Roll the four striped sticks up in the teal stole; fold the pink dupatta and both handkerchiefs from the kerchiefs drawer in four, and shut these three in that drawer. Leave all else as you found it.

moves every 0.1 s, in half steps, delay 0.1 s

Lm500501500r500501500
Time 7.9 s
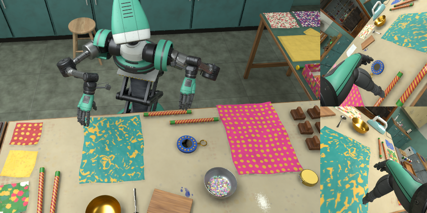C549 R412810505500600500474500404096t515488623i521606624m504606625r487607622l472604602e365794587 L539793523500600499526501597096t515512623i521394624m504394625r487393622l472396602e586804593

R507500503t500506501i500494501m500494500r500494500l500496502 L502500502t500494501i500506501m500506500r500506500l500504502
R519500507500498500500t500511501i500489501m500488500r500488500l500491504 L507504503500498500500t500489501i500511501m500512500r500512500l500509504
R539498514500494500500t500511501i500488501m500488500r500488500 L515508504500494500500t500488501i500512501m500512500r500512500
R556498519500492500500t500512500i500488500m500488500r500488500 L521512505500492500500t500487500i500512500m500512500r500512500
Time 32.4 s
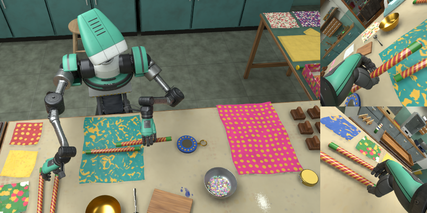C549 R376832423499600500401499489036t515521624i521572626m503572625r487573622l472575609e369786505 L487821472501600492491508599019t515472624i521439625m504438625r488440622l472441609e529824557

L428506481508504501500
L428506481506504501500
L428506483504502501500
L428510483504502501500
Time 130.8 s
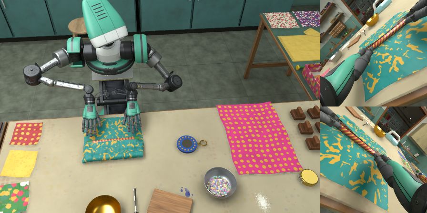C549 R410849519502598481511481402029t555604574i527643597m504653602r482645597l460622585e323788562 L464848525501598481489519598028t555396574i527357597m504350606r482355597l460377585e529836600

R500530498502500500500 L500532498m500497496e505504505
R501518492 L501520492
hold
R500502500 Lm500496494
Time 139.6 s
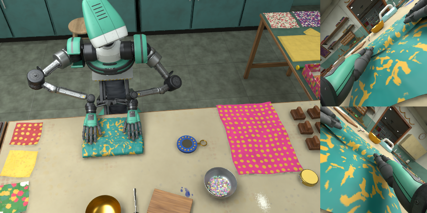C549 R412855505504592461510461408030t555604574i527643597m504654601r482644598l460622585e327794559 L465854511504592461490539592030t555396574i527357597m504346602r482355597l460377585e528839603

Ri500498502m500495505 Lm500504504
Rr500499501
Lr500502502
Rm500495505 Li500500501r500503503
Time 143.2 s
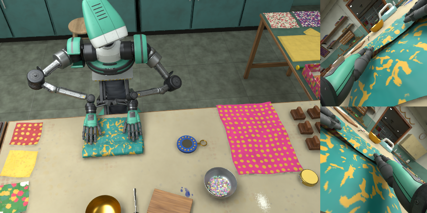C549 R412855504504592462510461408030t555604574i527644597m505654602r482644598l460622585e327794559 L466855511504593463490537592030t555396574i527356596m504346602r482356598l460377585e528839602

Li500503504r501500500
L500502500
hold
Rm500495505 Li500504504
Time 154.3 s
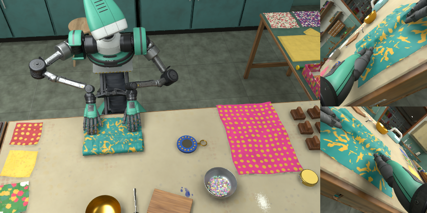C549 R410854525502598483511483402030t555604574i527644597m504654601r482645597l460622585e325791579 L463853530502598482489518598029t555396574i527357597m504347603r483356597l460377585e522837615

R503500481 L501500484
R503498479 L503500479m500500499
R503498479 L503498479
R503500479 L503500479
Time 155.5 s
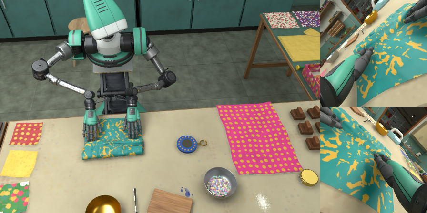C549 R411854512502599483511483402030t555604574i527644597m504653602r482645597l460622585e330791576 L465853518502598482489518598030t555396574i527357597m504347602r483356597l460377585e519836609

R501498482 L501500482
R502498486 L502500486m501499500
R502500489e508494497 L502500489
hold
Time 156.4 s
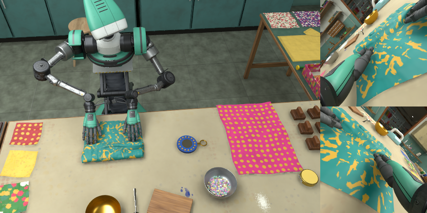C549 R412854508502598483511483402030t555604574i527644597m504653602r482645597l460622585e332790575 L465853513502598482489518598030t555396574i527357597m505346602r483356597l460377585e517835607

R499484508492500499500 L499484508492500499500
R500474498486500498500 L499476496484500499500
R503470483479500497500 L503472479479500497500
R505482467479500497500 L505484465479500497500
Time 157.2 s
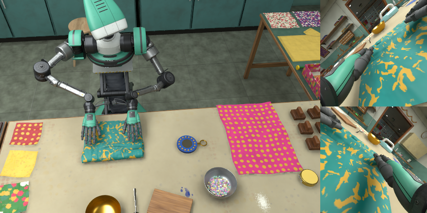C549 R413849498504593463510463408030t555604574i527644597m504653602r482645597l460622585e333792575 L466848504504593463490537592030t555396574i527357597m504346602r483355597l460377585e516836607

R506506450490500500500 L506504450490500500500e485492484
R506506450492500499500 L504508451492500499500
R506508450492500499500 L506508450492500499500
R507512452494500499500 L505516455
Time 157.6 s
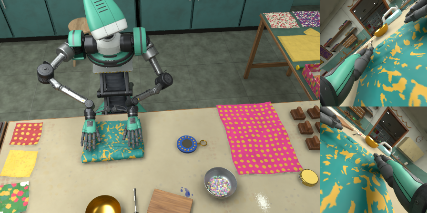C549 R414850487505590457510456411030t555604574i527644597m504653602r482645597l460622585e338794572 L468849492505590456490544589030t555396574i527357597m504346602r483355597l460377585e513835603

R506518459496500499500 L506518461496500499500
R502518473 L502518475
R500518490e512506496 L500518490498500500500
hold
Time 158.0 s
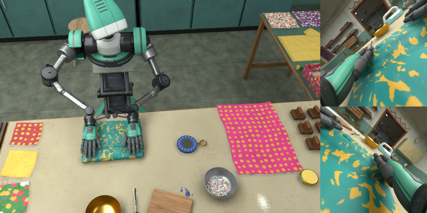C549 R415854478505589454510454412030t555604574i527644597m504653602r482645597l460622585e343798570 L468853484505588454491547588030t555396574i527357597m504346602r483355597l460377585e508835600

hold
R500500500
L500500500
L500502500
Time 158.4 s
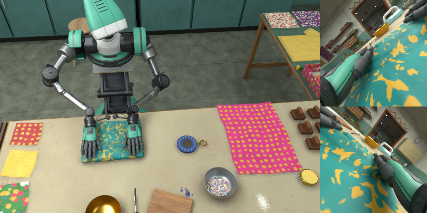C549 R415855478505588454510453412030t555604574i527644597m504653602r482645597l460622585e344798570 L469854484505588453491547588030t555396574i527357597m504346602r483355597l460377585e508835600

R500504502 L500504500
R500508502 L500508502
R500510500 L500510502
R500508500 L500510500
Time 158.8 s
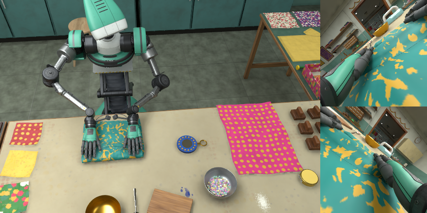C549 R415857478505588454510453412030t555604574i527644597m504653602r482645597l460622585e344799570 L469855484505588453491547588030t555396574i527357597m504346602r483355597l460377585e508835601

R500506500 L500508500t500500501
R500506500500500500500
hold
Li499501501
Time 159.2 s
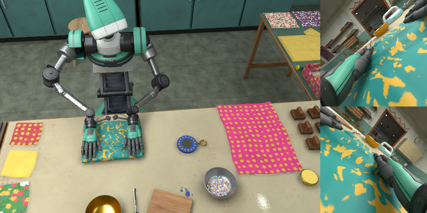C549 R415857478505588453510453412029t555604574i527644597m504653602r482645597l460622585e345799570 L468856484505588453490547588030t556396573i527356596m504346602r483355597l460377585e508836601

Lr499500501
Lt500501502
Rt501499501 Lr500500501
Lt499501502
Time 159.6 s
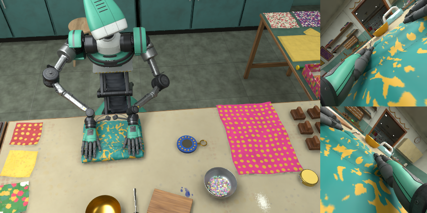C549 R415857478506588453509453412029t555604574i527644597m504653602r482645597l460622585e344800570 L468856484505588453490548587030t556396574i526356596m504346602r482355597l460377585e508836601

Rt501499502 Li500501501
Lr500499499
Lr500499498
R498504500
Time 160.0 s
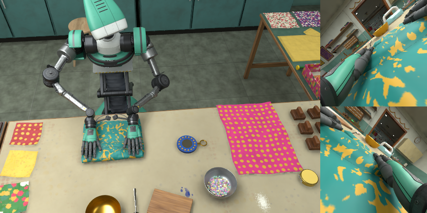C549 R415857478506588453509453412030t557604574i527644597m504653602r482645597l460622585e344799570 L468856484505588453490548587030t555396574i526357597m504346602r482354597l460377585e508836601

R497504505t500499501 L503508504t499500502i501501501
R497506509 L502508510r500499498
R499506516t500499501 L501508516t499500501
R497506521 L499508520t500501501i500500501
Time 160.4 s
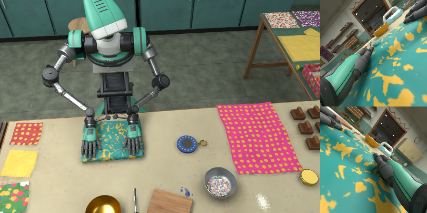C549 R415857479506588453509453412030t556604574i527644597m504653602r482645597l460622585e344799570 L468856485505588453490548587029t555396575i527357597m504346602r482355598l460377585e508836601

R496506525t500499502 L498506525m500501500
R496506525 L498506525t501501501
R496508525 L498508525i499500500m500500499e514504514
R496508523 L498508525m500500499r499499496e514502514
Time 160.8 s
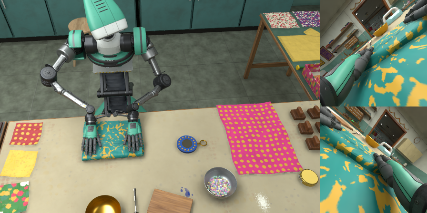C549 R415857484506588453509453412030t556604574i527644597m504654601r482645597l460622585e341800571 L468856490505588452490548587029t555396575i527357597m504347602r483356598l460377585e510838604

R496506523 L498506525t501501501i500500499r499498495e512504514
R496506525 L498506525m500500501e510506515
R496506525 L498506525r500500501e510506513
R496504523e490494504 L498504523r501502504e510504513
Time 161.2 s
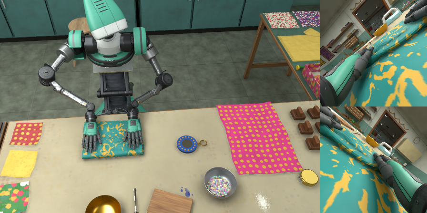C549 R414857490506588453509453412030t555604575i527644596m504654601r482645597l460622585e338800573 L467856495505588453490548587030t555396574i527356596m504346601r482354594l460377585e513839607

R496504525t500499501e490494504 L498504525e510504513
R496506525e491498506 L496504525r500501501e508504515
R496506525t500499501e491500506 L496504525m500502502e508504513
R497504521t499500501m500499501 L497502521
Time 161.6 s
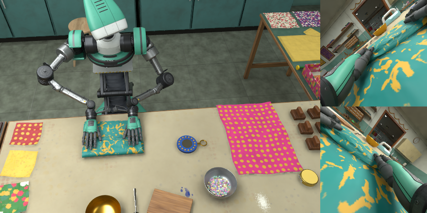C549 R413857495506588453509452413030t555604575i527644596m504654601r482645597l460622585e335799574 L467856500505588453491548587031t556397575i527356596m504346601r482355597l460377585e515840610

R498502514 L498504514t500499499i500500501
R498502511t500501499i500499501 L500502510
Rm500499502 Lt499499499i500502502r500501502
Rt501500499 Li500501501
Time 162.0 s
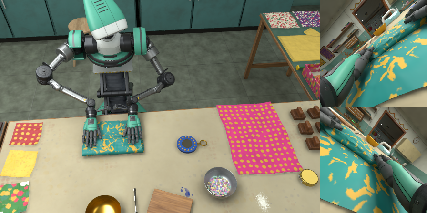C549 R413858498505588453510453412031t555604575i527644595m504654601r483645597l460622585e334799575 L466856503505588453491547588030t556396575i527355596m504347602r482354596l460377585e517840612

Ri500498502m500498503 Lt501500500i500502501
Rr500499501 Lt500500499i500502502r500502502
Ri500498503 Lt501500500
R500502500 Lt499500500i499502503r500502502
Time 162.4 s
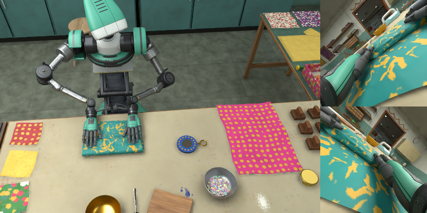C549 R413858498505588453510453413030t555604574i527644596m504654601r483645597l460622585e333799575 L466856503505588453491547588030t557397574i527356596m504347602r482355597l460377585e517840612

Rm500497502
Lr500502503
Ri500497503m500497502r499499501 Lt498499500
Li500503503
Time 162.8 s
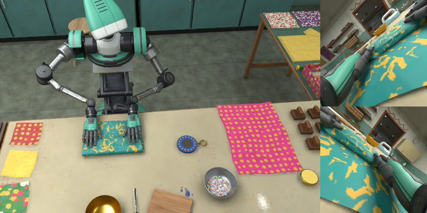C549 R413857498505588453510452413030t556604574i527644596m504653601r483645597l460622585e333799575 L466856503505588453491548587030t557397574i527356596m504347602r482355597l460377585e517840612

hold
Rm500498503
Rr501500500
Rm500499503
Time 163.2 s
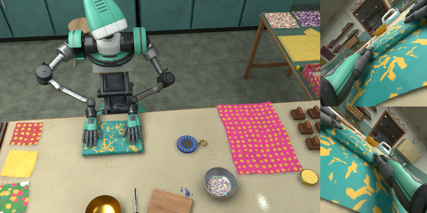C549 R413857498505588453510452413030t556604574i527643597m504653602r482645598l460622585e333799575 L466856503505588453491548587029t555396574i527357597m504347602r482355598l460377585e517840612

R501504504 L501504504
R499504508 L499504508
R498502514i499498503 L498504514r500502501
R497504521 L497504519
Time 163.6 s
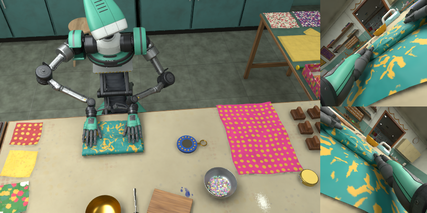C549 R413857499505588453510452413030t556604574i527644596m504653603r483645597l460622585e333799575 L466856505505588453491548587029t555396574i527357597m504347602r482355598l460377585e517840613

R498504523m500498501r499500501 L498504523
R498504525i500497502m500498501 L498504525r501502502
R496506525i500498502m500498500 L496504525m500501501
R496506525i500498501m500498501r500501499 L496502525r500500501
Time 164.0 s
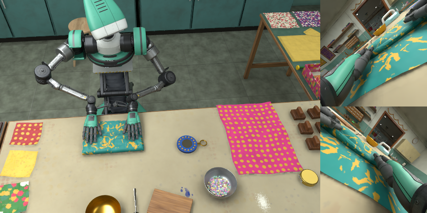C549 R412857504505588452510452413029t556604574i526642598m504653603r482645597l460622585e331799576 L466856510505588453491548587029t555396574i527358598m504346601r483357598l460377585e518841615

R498504523m500498499r500501498e492494503 L498502523r500499499
R498502525i500499501m500498501 L498502525
R496504527 L496502527i500501502r500499499
R496504527m500498503r500501498 L498502525
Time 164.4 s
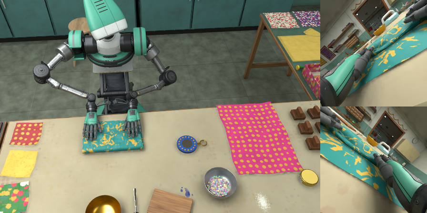C549 R412857509505588452510452413029t556604574i526643597m504652601r482645597l460622585e329799577 L465856515505588453491548587029t555396574i527356596m504347602r483355597l460377585e520842618

R498504523m500499502 L498504523r499500501
R497504521 L497502521e509496509
R497506519m500501501r500501497 L497502517i500502502r499502502
R498506514m500501500r500502496 L498502512r499500500
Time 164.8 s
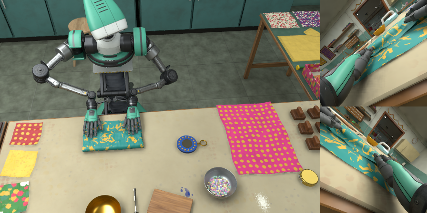C549 R411857514505588452510452413030t556604574i526644596m504653602r482645597l460622585e327800578 L465856520505588453491548587030t555396574i527356597m504346600r482354597l460377585e522842621

Ri501498502r500502496 Li500502502r500500499
Rr500502495 Lm501502503r501501501
Rr500502496 L500502500i500502501r501501501
Rr500502497 Lm500503504
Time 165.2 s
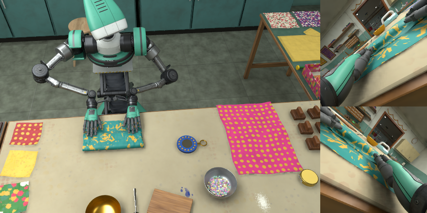C549 R411857515505588452509452413030t556604574i527643597m504654601r483645597l460622585e327800579 L465856521505588453491548587030t555396574i527357598m504345600r482355597l460377585e523842622

Rr499502498 Li500501500m500503504
Ri500499502m500496504 Lm500504504
Rm500499499
Rm500496503 Li500499500
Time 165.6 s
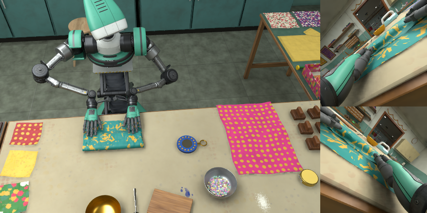C549 R411857515505588452509452413030t556604574i527643597m504654601r482647595l460622585e327800579 L465856521506588453491548587029t555396574i527359598m504345601r482355597l460377585e523842622

Ri500499501m500499499r500499501 Lm500504504
Li500499499m500504505
Rm500499498r500498502 Li500499499
hold
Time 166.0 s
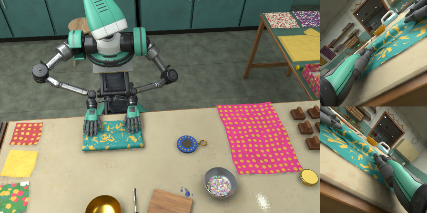C549 R411857515505588452509452413031t556604574i527644596m504654599r482646596l460622585e327800579 L465856521506588453491548587029t555396574i527357597m504346601r482355597l460377585e523842622

Rm500497502 Lm500505505
Rm500498502
Rm500499502r501499501
Ri500498503m500499504r501499502
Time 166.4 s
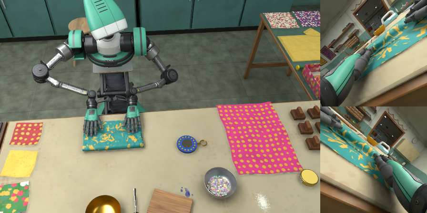C549 R411857515505588453510452413030t556604574i527644596m504653599r482646596l460622585e327800579 L465856521506588453491548587030t555396574i527356597m504346601r482355597l460377585e523842622

hold
Rm500498504r500498502 Lm500504505
Ri500498502
hold
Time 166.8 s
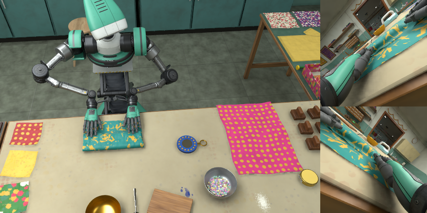C549 R411857515505588452510452413030t556604574i527643598m504654601r483645598l460622585e327800579 L465856521506588453491548587030t555396574i527356597m504346602r482355598l460377585e523842622

Ri500499500
Rm500497503 Lm500505505
hold
R499504496m500497504 L499502496
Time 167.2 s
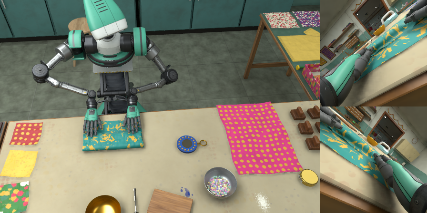C549 R411857515505588452510452413030t556604574i527643597m504654601r483645597l460622585e327800579 L465856521506588453491548587029t555396574i527356597m504347602r482355598l460377585e523842622

R501504492m500497504 L501504492
R501504484m500496504 L501504484
R504504475i499500500m500497503 L504504475
R503504469m500497503e513492492 L505504469
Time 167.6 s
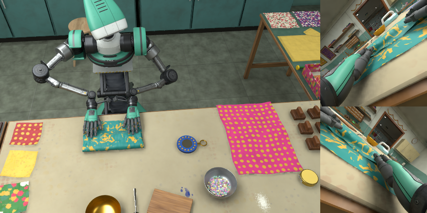C549 R411857513505588452510452413030t556604574i527643597m504653602r483645597l460622585e327800578 L465856519506588452491548587029t555396574i527356597m504347602r482355597l460377585e522842621

R505506467 L505504465502500502500
R505504467i500499502 L503504465m500503504
R505502469 L503502467i500501501m500502502
R503502467 L503502467m501502502r500501501
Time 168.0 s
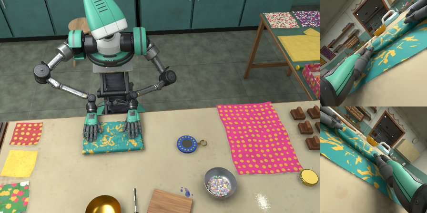C549 R412857507505588452510452413030t556604574i526644596m504652603r482645597l460622585e330799577 L465856512505588452491548587029t555396574i527356596m504348604r482355597l460377585e520841618

R503504465m500499501 L505504465m501501501
R505504465i501498502 L505504465
R505502465 L505502467
R505502467e517494489 L505502467m500501501
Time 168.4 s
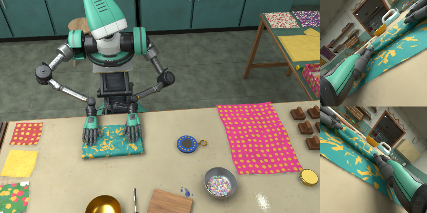C549 R413857499505588452510452413030t556604574i527644596m504652603r482645597l460622585e332800575 L466856505505588452491548587029t555396574i527356596m505348603r483355597l460377585e517841614

R505504467m500499501e517492489 L505502465e492490477
R503504465 L503502465i500501501m500500501
R505502465m500499501 L503502467i500501502
R505502467 L503502467i500500501m500501501
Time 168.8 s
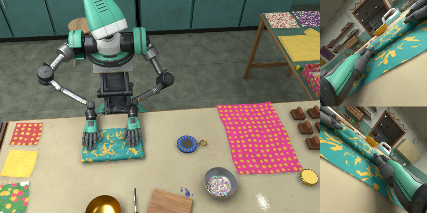C549 R413858492505588453510452413030t556604574i527643597m504654601r482644598l460622585e336799574 L467856498505588453490548587030t555396574i527356596m505346602r482355597l460377585e515840610

R503502467m501498502r500501499 L505502467m500501500
R505502467i499500500 L505502467i500500499m500502502
R503504467 L505506467i500499498m500501501
R505504467m500499502 L505506469m500501501
